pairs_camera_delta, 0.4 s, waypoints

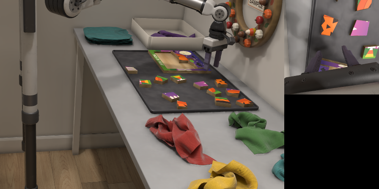R 285 -120 1806, -11 91 41, -71 22 -67, 56. Base. Camera 663, 11 -91 -41

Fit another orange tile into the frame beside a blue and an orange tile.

position x=+59 y=+69 z=-99 rotation rx=+2.9 ry=-27.1 rz=-12.2
